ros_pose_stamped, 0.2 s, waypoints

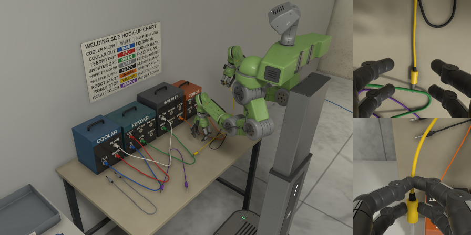R 508 -321 291, 20 -13 -97, 1 99 -13, 0, tips 18 -3 146, 18 6 147, -18 12 146, -18 -13 145. L 421 72 106, 0 1 -100, -100 -1 0, 44, tips 18 30 147, 18 -30 146, -18 -30 146, -18 30 147. Base. Camera -500 1344 1227, 56 -64 -53, -75 -66 1
right_pose: {position: {x: 0.5084, y: -0.3210, z: 0.2905}, orientation: {x: 0.001, y: 0.993, z: -0.066, w: 0.099}}
right_gripper: {position: 0.0000}
right_thumb: {thumb_x: 0.0184, thumb_y: -0.0033, thumb_z: 0.1459}
right_index: {index_x: 0.0184, index_y: 0.0063, index_z: 0.1473}
right_middle: {middle_x: -0.0184, middle_y: 0.0123, middle_z: 0.1457}
right_ring: {ring_x: -0.0184, ring_y: -0.0126, ring_z: 0.1454}
left_pose: {position: {x: 0.4207, y: 0.0723, z: 0.1060}, orientation: {x: -0.709, y: 0.705, z: 0.005, w: 0.003}}
left_gripper: {position: 0.0436}
left_thumb: {thumb_x: 0.0184, thumb_y: 0.0299, thumb_z: 0.1466}
left_index: {index_x: 0.0184, index_y: -0.0297, index_z: 0.1465}
left_middle: {middle_x: -0.0184, middle_y: -0.0298, middle_z: 0.1464}
left_ring: {ring_x: -0.0184, ring_y: 0.0299, ring_z: 0.1466}
base: {forward: 0.0000, left: 0.0000, turn_left: 0.000}

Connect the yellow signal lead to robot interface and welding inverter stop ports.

right_pose: {position: {x: 0.5087, y: -0.3198, z: 0.2907}, orientation: {x: 0.001, y: 0.993, z: -0.066, w: 0.098}}
right_thumb: {thumb_x: 0.0183, thumb_y: 0.0243, thumb_z: 0.1272}
right_index: {index_x: 0.0184, index_y: -0.0342, index_z: 0.1163}
right_middle: {middle_x: -0.0184, middle_y: -0.0262, middle_z: 0.1204}
right_ring: {ring_x: -0.0184, ring_y: 0.0255, ring_z: 0.1205}
left_pose: {position: {x: 0.4171, y: 0.0663, z: 0.0764}, orientation: {x: -0.706, y: 0.708, z: 0.004, w: 0.000}}
left_gripper: {position: 0.0432}
left_thumb: {thumb_x: 0.0183, thumb_y: 0.0301, thumb_z: 0.1469}
left_index: {index_x: 0.0184, index_y: -0.0299, index_z: 0.1465}
left_middle: {middle_x: -0.0184, middle_y: -0.0304, middle_z: 0.1465}
left_ring: {ring_x: -0.0184, ring_y: 0.0305, ring_z: 0.1467}
base: {forward: 0.0004, left: 0.0000, turn_left: 0.000}
